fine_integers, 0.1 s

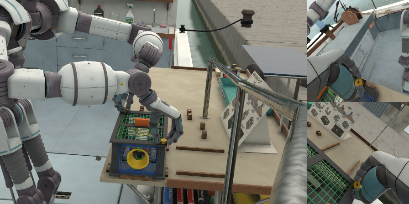R 755 -310 1046, -1 1 -100, 91 42 0, 19, tips 21 36 153, 30 76 154, 6 75 153. L 518 -53 1046, 0 0 -100, 50 87 0, 19, tips 22 -38 153, 30 -80 155, 6 -75 154. Base. Camera 1020 -1632 1659, -22 92 -33, 97 25 6
75515,-31045,104578,-16825,-26416,-58,1918,2095,3588,15342,3004,7627,15441,553,7465,15347,51789,-5265,104627,8051,30362,-56,1933,2186,-3780,15313,2997,-7983,15459,627,-7521,15442,0,0,0

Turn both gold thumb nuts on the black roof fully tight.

75597,-31005,104610,-16824,-26433,-87,92,2407,6167,14516,2944,6178,14919,653,6865,15147,51830,-5291,104606,8053,30361,-58,91,2386,-5780,14613,2897,-6483,14959,627,-7021,15142,-6,-1,-1
